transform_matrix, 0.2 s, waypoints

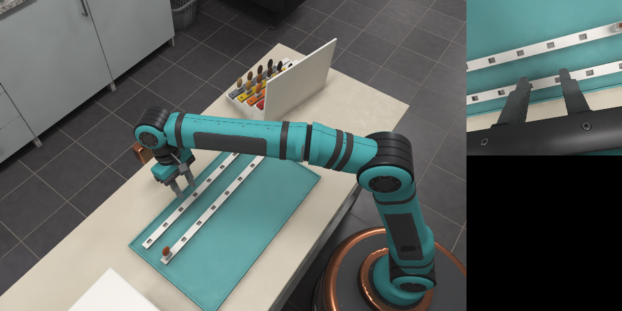R 648 452 143, -34 -4 -94, -11 99 -1, 38. Base. Camera 150 753 1096, 42 -41 -81, -70 -72 0
matrix: -0.935 -0.110 -0.337 0.648 -0.102 0.994 -0.042 0.452 0.340 -0.005 -0.940 0.143; gripper: 0.038
base: 0.000 0.000 0.000

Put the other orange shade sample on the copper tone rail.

matrix: -0.934 -0.114 -0.338 0.627 -0.108 0.993 -0.036 0.508 0.340 0.003 -0.940 0.128
